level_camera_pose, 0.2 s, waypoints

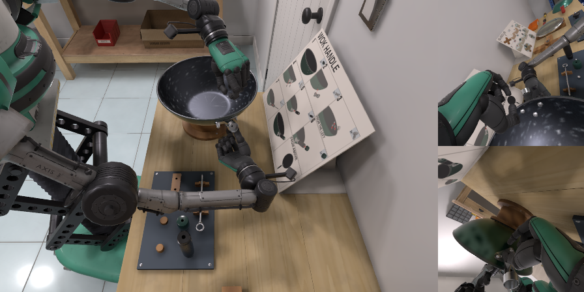R 28 534 495, -28 -53 80, -29 84 46, 8, tips 15 31 124, 16 63 125, 6 44 75, -10 40 66, -21 39 59. L 23 440 511, 13 96 -26, -48 29 83, 9, tips 17 -30 106, 18 -64 108, 7 -44 74, -10 -40 66, -22 -39 60. Base. Camera 646, -1 78 62, 100 1 0
R507633374472447580471584546008t500500500i500500500m500500500r500500500l500500500 L506610378513596474452529583009t500500500i500500500m500500500r500500500l500500500 B500500500

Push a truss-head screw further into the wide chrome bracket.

Rt500499500 L507611377509596473467528590009m500500501r500500499
